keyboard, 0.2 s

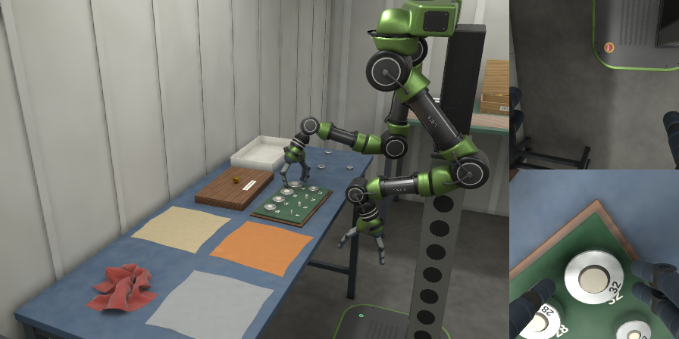R 159 785 1805, 3 100 2, 87 -3 49, 70, tips 0 -45 145, 12 42 146, -12 43 147. L 361 886 1411, -15 98 14, 86 20 -46, 126, tips 0 75 145, 12 -74 147, -12 -74 147. Base. Camera 1690, 0 38 93, 100 1 0

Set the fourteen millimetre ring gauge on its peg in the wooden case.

R> d1 r20 w3 x1
